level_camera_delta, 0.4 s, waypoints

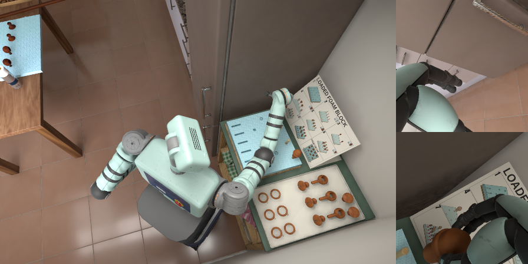R 418 1170 696, 1 100 -1, 77 0 64, 30, tips 13 18 104, 21 59 105, 6 61 105. L -383 1524 558, -14 94 30, -63 16 -76, 81, tips 13 10 103, 18 -89 104, 3 -90 105. Base. Camera 2216, -3 91 42, 100 3 0

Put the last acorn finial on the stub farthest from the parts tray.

R486546518501498500485t501518496i499491498m500492498 L500500500500500500500 B500500500
